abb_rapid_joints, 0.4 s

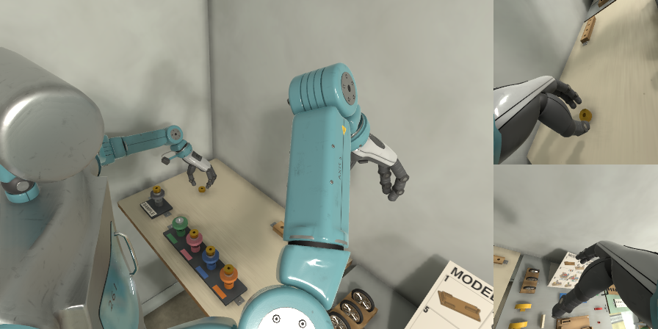R joints 102 6 -55 75 51 -108 53, 552 -30 1295, 0 0 -100, 100 0 0, 96, tips 15 -12 123, 21 106 124, 4 106 125. L joints -12 53 24 68 88 -59 -60, 337 609 839, -1 0 -100, -96 29 1, 38, tips 15 -20 124, 24 -73 125, 7 -73 125. Torso joints 370. Base. Camera 261 -415 1670, 19 79 -59, 98 -22 3
T_ROB_R: MoveAbsJ [102.3,5.7,-55.0,74.6,51.4,-108.4,53.1], vmax, fine, tool0;
T_ROB_R: g_MoveTo 96.0;
T_ROB_R: Set_thumb [15.0,-12.0,123.1];
T_ROB_R: Set_index [21.2,105.6,124.3];
T_ROB_R: Set_middle [4.0,106.3,125.3];
T_ROB_L: MoveAbsJ [-11.8,53.3,23.8,67.9,87.6,-58.9,-60.2], vmax, fine, tool0;
T_ROB_L: g_MoveTo 38.1;
T_ROB_L: Set_thumb [15.0,-20.0,124.2];
T_ROB_L: Set_index [24.1,-73.1,125.4];
T_ROB_L: Set_middle [6.7,-73.2,125.1];
Set_torso [369.5];
Set_base [0.0,0.0,0.0];

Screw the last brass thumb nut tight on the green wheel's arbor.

T_ROB_L: MoveAbsJ [-9.4,52.1,21.9,64.9,87.3,-58.1,-62.8], vmax, fine, tool0;
T_ROB_L: g_MoveTo 37.9;
T_ROB_L: Set_thumb [14.8,-19.4,124.2];
T_ROB_L: Set_index [24.1,-73.2,125.3];
T_ROB_L: Set_middle [6.7,-73.1,125.1];
